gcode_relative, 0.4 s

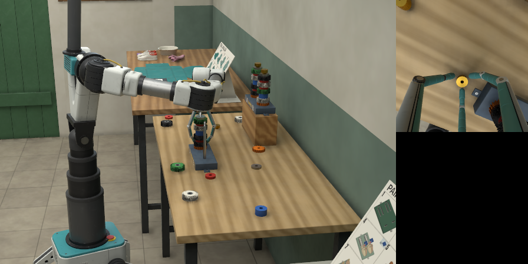R 518 -96 20, 0 0 -100, -35 -94 0, 41, tips 0 -27 199, 23 13 199, -24 14 199. Base. Camera -484 -2219 917, 40 85 -34, 91 -42 0

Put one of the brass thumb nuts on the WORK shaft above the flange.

G91 G1 X0.0 Y-0.4 Z-1.0 A0.0 B0.0 C0.0 S40.2
M100 (thumb) 0.0 0.7 0.0
M100 (index) 0.8 0.1 0.5
M100 (middle) 0.7 -1.0 -0.1
